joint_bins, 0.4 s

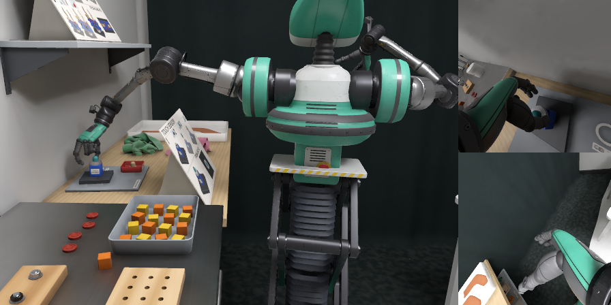R joints 83 53 -46 123 -116 91 -40, 498 -124 433, 50 72 -48, 60 -69 -41, 96, tips 15 -12 123, 21 106 124, 4 106 125, -13 107 122, -28 104 102. L joints 26 110 -83 60 102 -63 110, 20 835 95, 1 0 -100, 89 -45 1, 56, tips 24 -12 124, 24 -83 125, 6 -83 126, -10 -40 66, -21 -39 60. Torso joints 320. Base. Camera -1201 59 507, 94 18 -27, 19 -98 1

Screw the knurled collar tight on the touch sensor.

128 127 127 127 127 128 128 255 128 128 128 128 128 128 128 128 128 128 128 128 128 128 128 124 129 139 132 123 116 131 163 124 128 128 128 128 128 128 128 128 128 128 128 128 128 128 128 128 128 128
